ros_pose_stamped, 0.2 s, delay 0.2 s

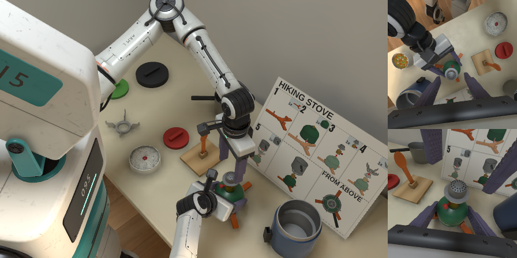R 435 260 842, 34 64 -69, 88 -47 0, 88. L 431 262 980, 0 0 -100, -56 83 0, 74. Base. Camera 443 -428 1976, -11 63 -77, 99 16 0
right_pose: {position: {x: 0.4352, y: 0.2602, z: 0.8416}, orientation: {x: -0.788, y: -0.475, z: -0.335, w: 0.202}}
right_gripper: {position: 0.0885}
left_pose: {position: {x: 0.4306, y: 0.2616, z: 0.9798}, orientation: {x: 0.294, y: -0.956, z: 0.001, w: 0.000}}
left_gripper: {position: 0.0740}
base: {forward: 0.0000, left: 0.0000, turn_left: 0.000}

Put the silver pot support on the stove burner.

right_pose: {position: {x: 0.4341, y: 0.2601, z: 0.8397}, orientation: {x: -0.787, y: -0.480, z: -0.331, w: 0.202}}
right_gripper: {position: 0.0759}
left_pose: {position: {x: 0.3779, y: 0.2966, z: 0.9878}, orientation: {x: 0.410, y: -0.912, z: 0.013, w: 0.032}}
base: {forward: 0.0000, left: 0.0001, turn_left: 0.000}
